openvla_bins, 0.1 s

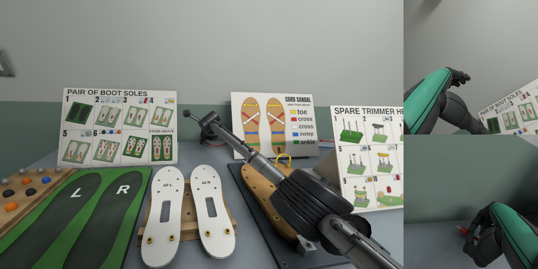R 10 38 681, -25 73 63, 44 -49 75, 0, tips 18 37 106, 19 52 109, 7 45 63, -10 41 56, -21 41 51. L -273 -207 131, -13 30 94, 6 95 -29, 96, tips 15 12 123, 21 -106 124, 4 -106 125, -13 -107 122, -28 -104 102. Base. Head -8 6. Camera 327, 4 -92 -40

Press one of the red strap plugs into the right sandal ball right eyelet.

129 121 121 128 128 128 0 128 128 128 128 128 128 128 128 128 128 128 128 128 128 128 128 128 128 128 128 128 255 128 128 128 128 128 128 128 128 128 128 128 128 128 128 128 128 128 128 128 128
